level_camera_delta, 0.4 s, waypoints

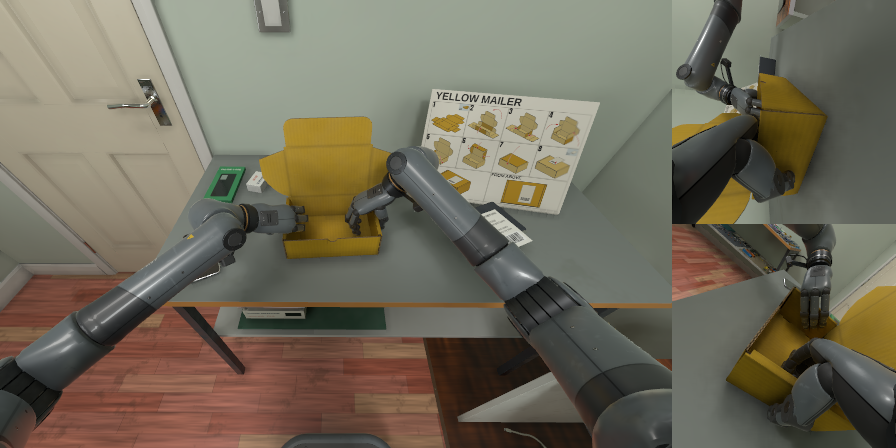R 83 535 485, 4 100 2, -100 4 2, 37, tips 16 18 124, 26 71 124, 6 72 124, -14 67 121. L -122 521 486, 9 73 68, -99 12 1, 20, tips 16 -32 122, 26 -70 124, 6 -67 124, -14 -67 121. Base. Head 0 47. Camera 555, 0 73 68, 100 0 0

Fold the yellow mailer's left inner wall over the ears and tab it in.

R502511500500500498498t500503500i500501501m500500500r500500500 L498501501499504497483t503482495i499517496m500508498r500503500 B500500500
